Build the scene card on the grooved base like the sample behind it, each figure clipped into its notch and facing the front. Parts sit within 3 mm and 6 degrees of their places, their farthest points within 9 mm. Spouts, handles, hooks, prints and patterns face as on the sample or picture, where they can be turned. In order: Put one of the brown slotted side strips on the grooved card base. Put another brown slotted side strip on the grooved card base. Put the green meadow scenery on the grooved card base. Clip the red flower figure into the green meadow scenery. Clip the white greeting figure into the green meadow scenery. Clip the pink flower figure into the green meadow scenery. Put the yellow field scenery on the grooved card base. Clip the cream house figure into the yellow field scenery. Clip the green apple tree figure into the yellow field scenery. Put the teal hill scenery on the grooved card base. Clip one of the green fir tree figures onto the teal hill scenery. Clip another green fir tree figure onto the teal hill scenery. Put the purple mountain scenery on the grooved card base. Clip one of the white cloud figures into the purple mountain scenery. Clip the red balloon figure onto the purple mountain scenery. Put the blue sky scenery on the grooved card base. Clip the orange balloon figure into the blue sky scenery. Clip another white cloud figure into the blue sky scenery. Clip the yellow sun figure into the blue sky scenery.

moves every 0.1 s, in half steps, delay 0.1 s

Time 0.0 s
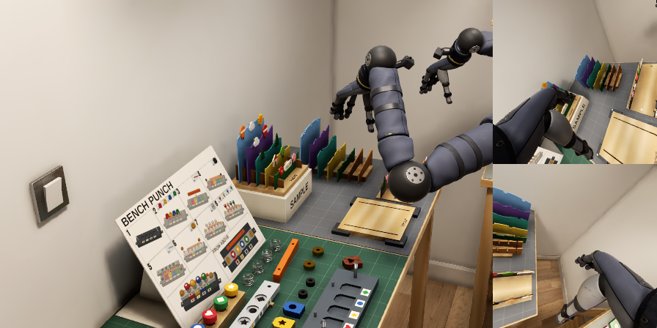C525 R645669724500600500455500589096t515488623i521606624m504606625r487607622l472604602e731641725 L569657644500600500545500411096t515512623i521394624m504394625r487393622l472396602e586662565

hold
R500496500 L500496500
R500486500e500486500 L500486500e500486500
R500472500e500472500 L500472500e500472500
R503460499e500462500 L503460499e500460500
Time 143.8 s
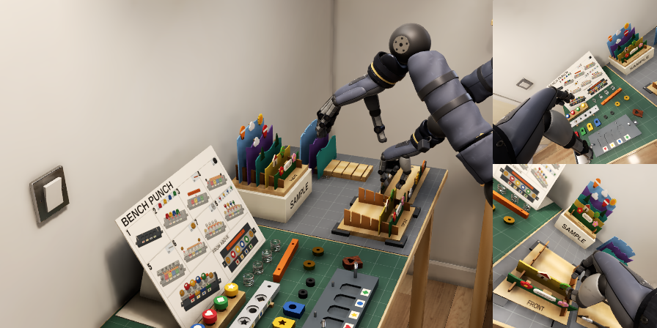C525 R594702638496600503412495546009t515530624i515564625m506543573r490541565l478540559e654663698 L550622543500600500589500455096t515512623i521394624m504394625r487393622l472396602e610628489

Rt500469501i502531501m498529544r499507537l501500526
Rt500466498i505531498m498552544r497542553l497524545
Rt500475496i505520496m499552526r498566539l493555539
Rm500532507r499548516l493557516
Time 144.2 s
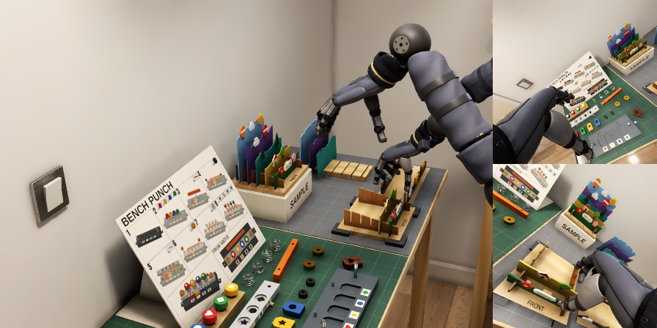C525 R594702638496600503412495546068t515500626i518596627m504570619r489550607l479541590e654663698 L550622543500600500589500455096t515512623i521394624m504394625r487393622l472396602e610628489

Rm500517500r500522500l496539495
Rr500511498l500513495
R501498503t500508501i501500500m500498499r500501499l500493503
R497490508t500517502i501491500m500489500r500491499l500492504
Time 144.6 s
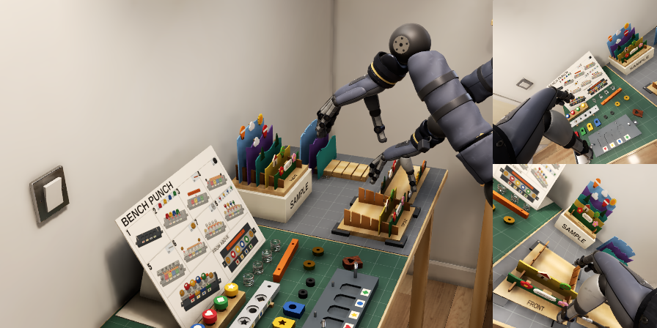C525 R594702638496600503412495546096t515488623i520601626m504605626r487602622l472600604e654663698 L550622543500600500589500455096t515512623i521394624m504394625r487393622l472396602e610628489

R494480517t500516501m500488500l500491503
R488476536501498503500t500513500i500492499m500488500r500489500l501488501
R481478557503498505500t500511500i500492499m500488500r500488500l500489500e511472544
R473480573503498505500t500512500i500490500m500488500r500488500l500492499
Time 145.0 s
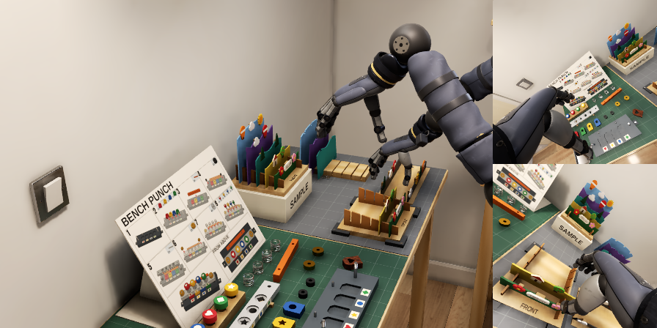C525 R592698642495600503411494546071t515506624i521591626m504592625r487592622l473586610e655661701 L550622543500600500589500455096t515512623i521394624m504394625r487393622l472396602e610628489

R471486581503498505500t500512500i500489500m500488500r500488500l500491499
R469492585503496505500t500510500i500488500m500488500r500488500l500488500
R469494585502496507500t500509500i500488500m500488500r500488500l500488500
R469496585504498508500t500509500i500487500m500488500r500488500l500495500e530470544
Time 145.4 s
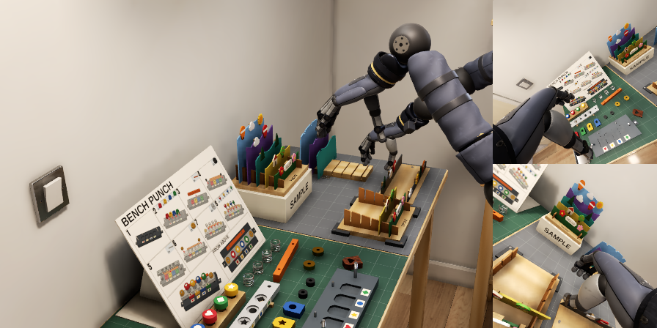C525 R586695659491599505411490544042t515520624i521577626m504576625r487575622l473572609e660655712 L550622543500600500589500455096t515512623i521394624m504394625r487393622l472396602e610628489

R469498585504498506500t500510500i500487500m500489500r500495500l500496500
R469502585503498505500t501503499i500497499m500498499r500495500l500498500
R469502585502498507500t500501500i500497500m500497500l500498500
R469504585502496507500t500501500i500498500m500499500r500496500
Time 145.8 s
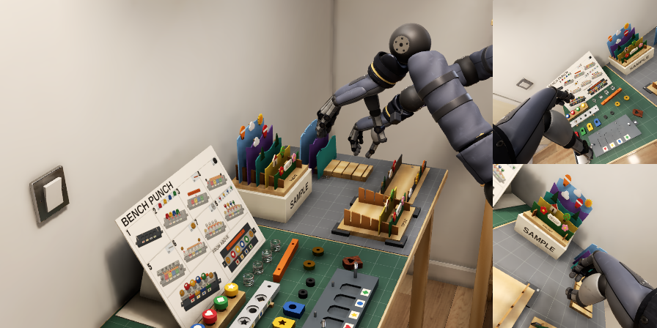C525 R579694678486599507411485542018t515530624i521563625m504563625r487565622l472564609e667649721 L550622543500600500589500455096t515512623i521394624m504394625r487393622l472396602e610628489

R469504585502496507500t500506499i500494499m500497500
R469508585504498508500t500501500i500499500m500499500e515480518
R468508582504498508500t500503499i500498499m500498499
R466510581503498505500t500500501i500501500m500499500
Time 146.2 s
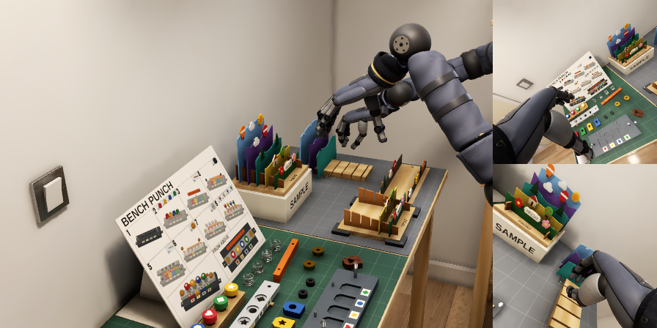C525 R571696697481598508410479539013t515533624i521560625m504562625r487561622l472564609e672645726 L550622543500600500589500455096t515512623i521394624m504394625r487393622l472396602e610628489

R468514582503498505500t500502500i500499500m500499500
R470516576t501506499i500497500m500499500
R473518567t500499500i500501500m500501500
R478516545m500501500
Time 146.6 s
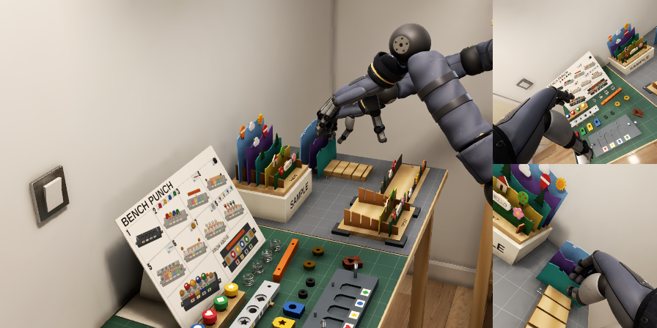C525 R565698713478597510411476538011t515534624i521560625m504560625r487561622l472564609e672643727 L550622543500600500589500455096t515512623i521394624m504394625r487393622l472396602e610628489

R487514525
R494510511
R497506503
hold
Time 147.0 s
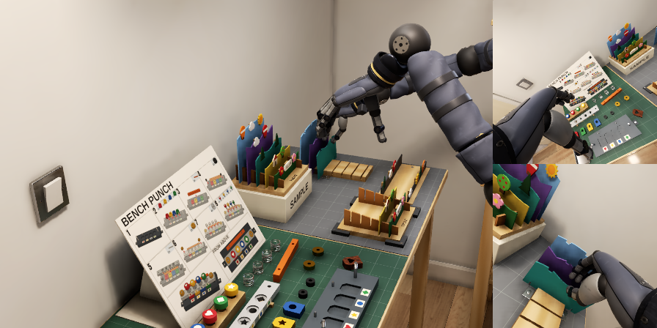C525 R560702722478597510411476538013t515533624i521561625m504561625r487561622l472564609e670643726 L550622543500600500589500455096t515512623i521394624m504394625r487393622l472396602e610628489

hold
hold
hold
hold
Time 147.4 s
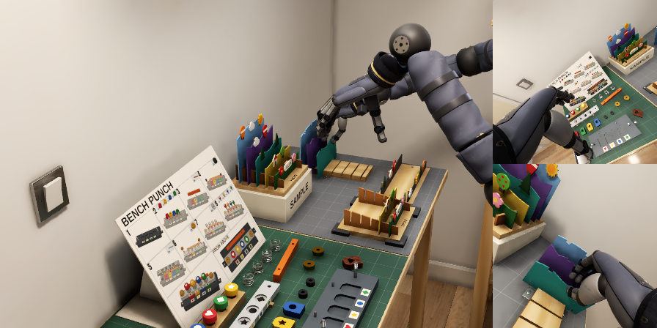C525 R560702722478597510411476538014t515533624i521561625m504561625r487561622l472564609e670643726 L550622543500600500589500455096t515512623i521394624m504394625r487393622l472396602e610628489

R497512501
R493524502
R493530502
R495530503e490508492
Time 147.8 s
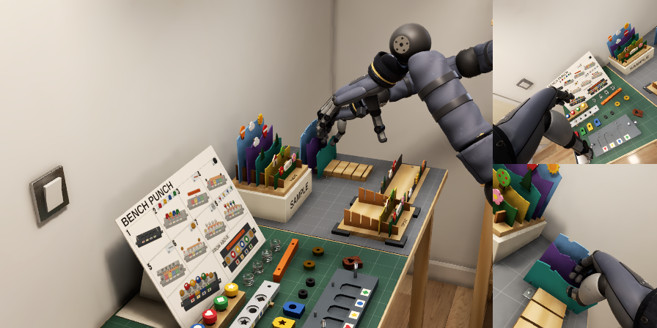C525 R560705722478597510411476538014t515533624i521561625m504561625r487561622l472564609e669644725 L550622543500600500589500455096t515512623i521394624m504394625r487393622l472396602e610628489

R500526500
R504522499
R504516499m500502501
hold
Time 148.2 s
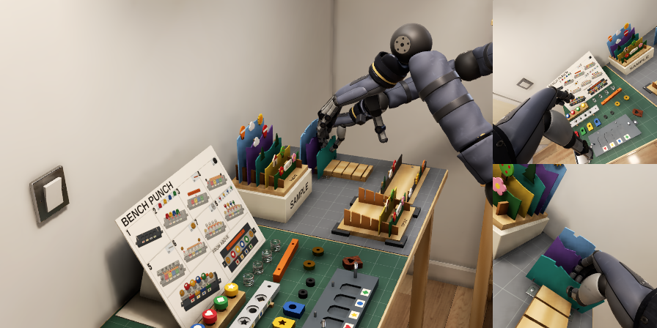C525 R560710722477597510411475538013t515533624i521561625m504560625r487561622l472564609e668646723 L550622543500600500589500455096t515512623i521394624m504394625r487393622l472396602e610628489

Rm500501501
Rt500504500i500497500m500497500r500495500l500496500
Ri500496500m500495500r500494500l500495500
Rt500505500m500494500r500494500l500495500
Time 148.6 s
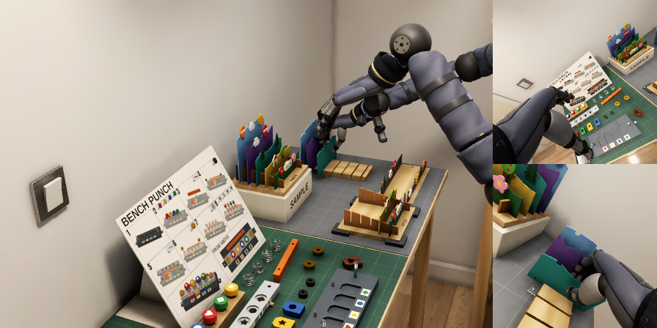C525 R560711722477597510411475538012t515533624i521560625m504560626r487560622l472563609e669647723 L550622543500600500589500455096t515512623i521394624m504394625r487393622l472396602e610628489

R497500501t500504500i500496500m500495500r500494500l500495500
Rt500504500i500496500m500495500l500495500
Ri500496500l500495500
Rt500499499i500496500m500499499r500499499
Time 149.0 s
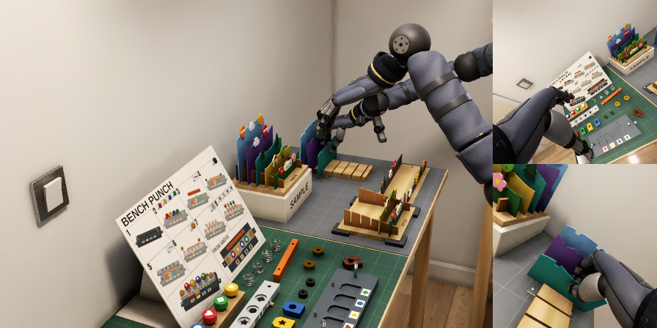C525 R559711722478597510411476538002t515538625i521555625m504553626r487553622l472556609e668647723 L550622543500600500589500455096t515512623i521394624m504394625r487393622l472396602e610628489

Rt500504499i499500500m500498499r500498499l501496500
Rt501509497i499499499m500498499
Rt501514496i500497498m500496498l501499500
Ri500496498r501498499l501499499
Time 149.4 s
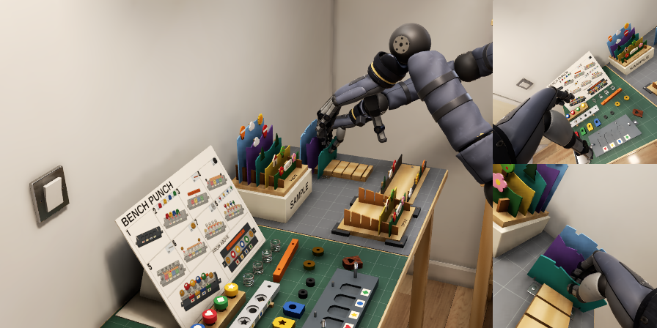C525 R560711722478597510411476538000t515537625i521553625m504552626r487552622l472552610e668647723 L550622543500600500589500455096t515512623i521394624m504394625r487393622l472396602e610628489

Rl500498499
Rl500498499
Rl501499500
hold
R500496500
R500486500496502492500
R501472496494500487500
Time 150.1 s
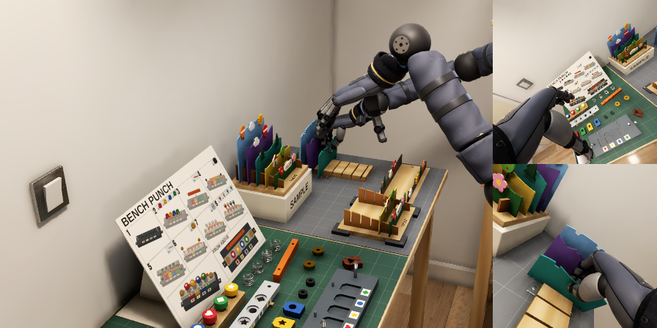C525 R560711722479597509410477538000t515538624i521553624m504552625r488552622l472553610e668647723 L550622543500600500589500455096t515512623i521394624m504394625r487393622l472396602e610628489

R510464476495500490500
R523464451497500495500
R527466425499498497500
R529470408499496497500e503496503
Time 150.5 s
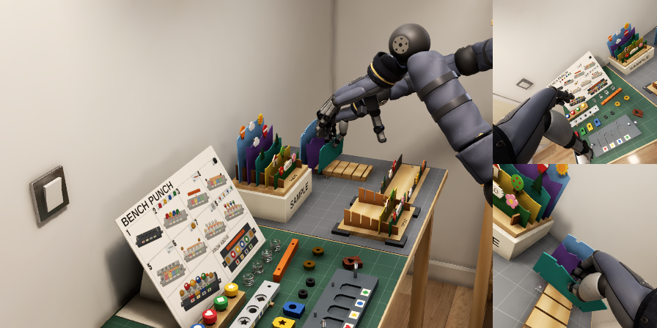C525 R563703714485599506409483538000t515539624i521554625m504552625r488550621l473551609e668642725 L550622543500600500589500455096t515512623i521394624m504394625r487393622l472396602e610628489

R529474402499496497500
R527476401499496496500
R526480399497496495500
R526482397
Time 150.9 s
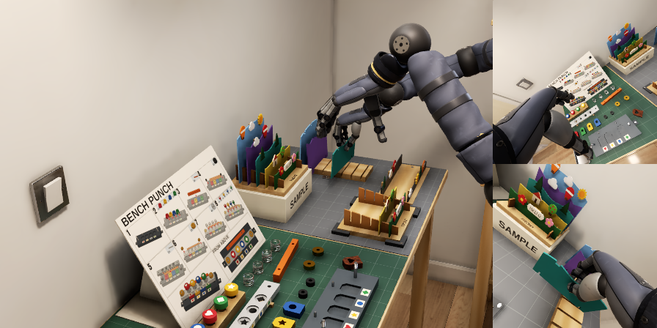C525 R569698695486599505408485536000t515539624i521554625m504552625r488550621l473551609e668643725 L550622543500600500589500455096t515512623i521394624m504394625r487393622l472396602e610628489

R528486398499496497500e470512475
R526488397499496496500
R524488398497496495500
R524492396497496495500
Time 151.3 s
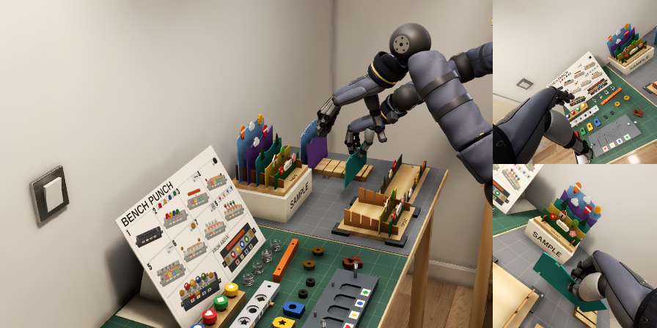C525 R576694670489599504406488533000t515539624i521554625m504552625r488550621l473551609e662646719 L550622543500600500589500455096t515512623i521394624m504394625r487393622l472396602e610628489

R524494396499496496500e457518454
R526498397499496497500e456518449
R524504403e462522445
R521512412
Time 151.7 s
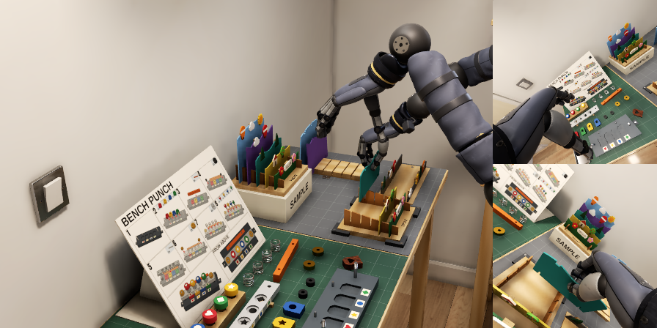C525 R581693647491600503405491531000t515539624i521554625m504552625r488550621l473551609e653651709 L550622543500600500589500455096t515512623i521394624m504394625r487393622l472396602e610628489

R515518437
R508518465
R504514487
R503508497
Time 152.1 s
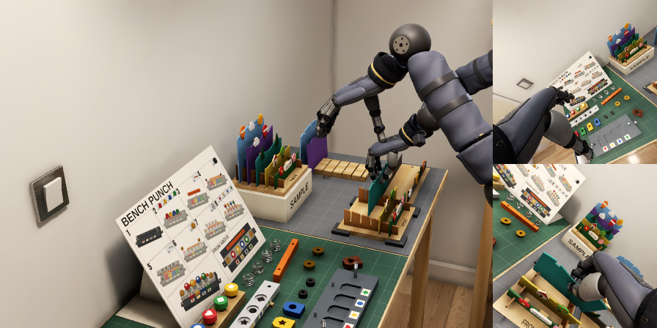C525 R584697635491600503405491531000t515539624i521554625m504552625r488550621l473551609e648656699 L550622543500600500589500455096t515512623i521394624m504394625r487393622l472396602e610628489

hold
hold
hold
hold
R500498500
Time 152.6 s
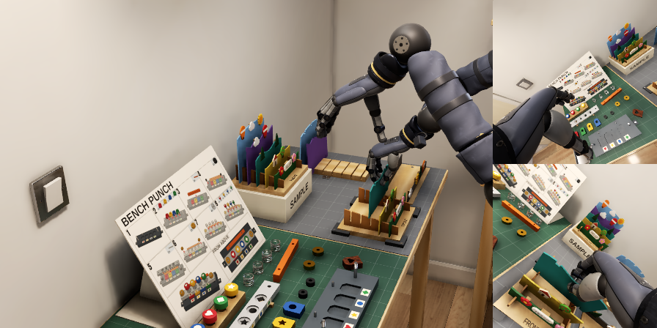C525 R584697635491600503405491531000t515539624i521554625m504552625r488550621l473551609e649656699 L550622543500600500589500455096t515512623i521394624m504394625r487393622l472396602e610628489

hold
hold
R500500500t500510496i500494498l500499500
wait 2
R500506500498498499500
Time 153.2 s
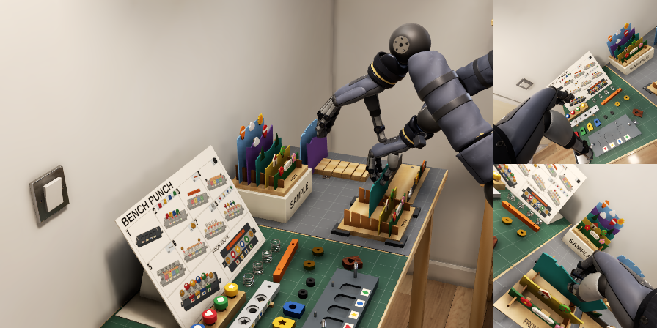C525 R584697635491600503405491531000t515539624i521554625m504552625r488550621l473551609e649656699 L550622543500600500589500455096t515512623i521394624m504394625r487393622l472396602e610628489

R498512499498494499500
hold
hold
R500500500499500502500
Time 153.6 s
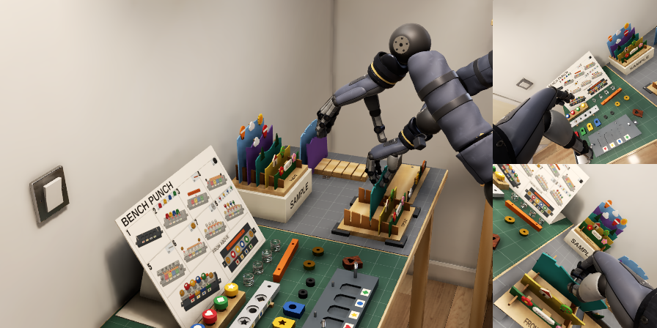C525 R584699635491600502404491528000t515539624i521554625m504552625r488550621l473550609e649657699 L550622543500600500589500455096t515512623i521394624m504394625r487393622l472396602e610628489

hold
hold
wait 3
R500506500500504500500
R500512500500506500500
